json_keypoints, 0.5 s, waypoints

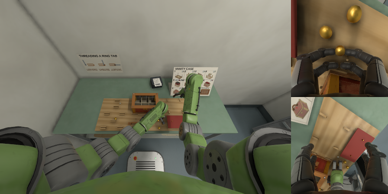R 520 -298 187, 0 0 -100, -87 -50 0, 126, tips 19 -74 147, 18 74 147, -18 74 146, -18 -74 147. L 443 -109 9, 7 2 -100, -34 94 0, 18, tips 18 18 129, 18 -16 129, -18 -10 126, -18 10 126. Base. Head 0 56. Camera 105 -1 874, 56 0 -83, 0 -100 0
{"right": {"points": [519.6, -298.1, 307.1, 582.8, -261.6, 187.1, 456.2, -334.5, 187.1], "thumb": [18.5, -74.3, 146.8], "index": [18.4, 73.9, 146.6], "middle": [-18.4, 73.8, 146.4], "ring": [-18.4, -74.0, 146.6]}, "left": {"points": [435.4, -111.4, 128.5, 436.9, -91.1, 8.8, 449.8, -126.5, 8.8], "thumb": [18.4, 17.6, 128.7], "index": [18.4, -16.0, 128.7], "middle": [-18.4, -9.6, 126.0], "ring": [-18.4, 9.7, 126.1]}, "base": [0.0, 0.0, 0.000], "head": [0.001, 0.978]}

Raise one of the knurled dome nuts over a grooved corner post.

{"right": {"points": [519.6, -298.5, 307.0, 582.8, -262.0, 187.0, 456.2, -334.9, 187.1], "thumb": [18.5, -74.3, 146.1], "index": [18.4, 74.5, 146.4], "middle": [-18.4, 74.3, 146.2], "ring": [-18.4, -74.5, 146.3]}, "left": {"points": [435.6, -111.3, 151.2, 439.6, -98.1, 31.5, 447.3, -118.9, 31.5], "thumb": [18.4, 10.8, 127.7], "index": [18.4, -6.1, 124.9], "middle": [-18.4, -5.9, 126.3], "ring": [-18.4, 6.4, 125.5]}, "base": [-0.1, 0.0, 0.000], "head": [0.003, 0.978]}
